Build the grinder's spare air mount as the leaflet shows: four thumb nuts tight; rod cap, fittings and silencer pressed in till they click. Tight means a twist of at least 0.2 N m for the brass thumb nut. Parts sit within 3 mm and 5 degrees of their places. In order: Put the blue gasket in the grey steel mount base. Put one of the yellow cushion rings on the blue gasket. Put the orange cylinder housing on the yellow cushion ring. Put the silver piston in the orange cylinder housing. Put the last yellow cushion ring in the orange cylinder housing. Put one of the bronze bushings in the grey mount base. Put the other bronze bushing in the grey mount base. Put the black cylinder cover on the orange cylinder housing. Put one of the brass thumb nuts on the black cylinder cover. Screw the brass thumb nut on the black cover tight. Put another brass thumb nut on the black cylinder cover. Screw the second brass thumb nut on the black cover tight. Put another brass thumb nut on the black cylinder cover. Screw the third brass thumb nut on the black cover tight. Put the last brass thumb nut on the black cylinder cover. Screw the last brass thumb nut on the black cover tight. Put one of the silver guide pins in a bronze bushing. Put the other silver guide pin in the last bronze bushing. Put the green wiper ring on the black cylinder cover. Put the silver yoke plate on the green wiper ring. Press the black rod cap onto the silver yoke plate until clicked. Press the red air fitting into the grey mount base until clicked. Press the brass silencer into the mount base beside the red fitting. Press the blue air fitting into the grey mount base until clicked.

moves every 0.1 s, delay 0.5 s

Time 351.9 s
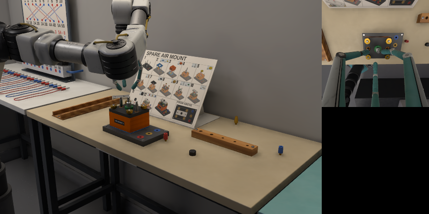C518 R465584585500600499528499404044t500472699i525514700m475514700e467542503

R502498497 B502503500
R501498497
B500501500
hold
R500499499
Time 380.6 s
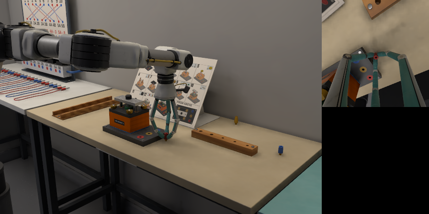C518 R503624557500600500476500403010t500490698i511507699m491505699e451534486

R448473498498515497500e480492481
R445486498498516497500e482493484
R449499498498515497500e485496487
R464507499499511498500
R479510500
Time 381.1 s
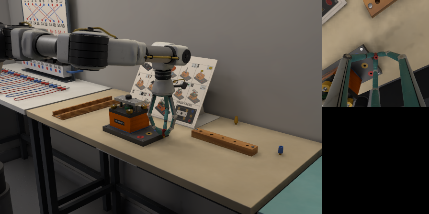C518 R498618557501600499471500404010t500490698i511507699m491505699e447531482

R491509501500503501500
R497507500
hold
R499502500
hold
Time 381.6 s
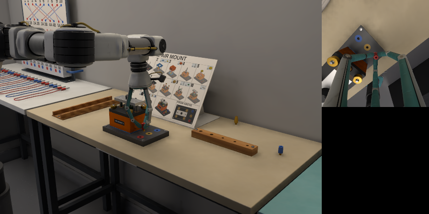C518 R480615556506600496454499411010t500490698i511507699m491505699e441529477

hold
hold
hold
R500502501499500501500
R500505502498500503500
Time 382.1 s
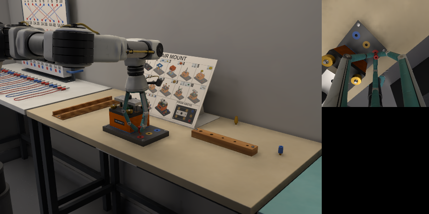C518 R479617556504600496452499412010t500490698i511507699m491505699e442530477

R500508502t500517494i477485489m524487489
R500509501498500502500
hold
R499503500
hold
hold
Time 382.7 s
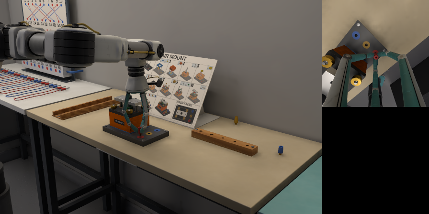C518 R479619557503600495452497412010t500490698i511507699m491505699e443530479

hold
R499502500
R499505500
R499507500
R499508500
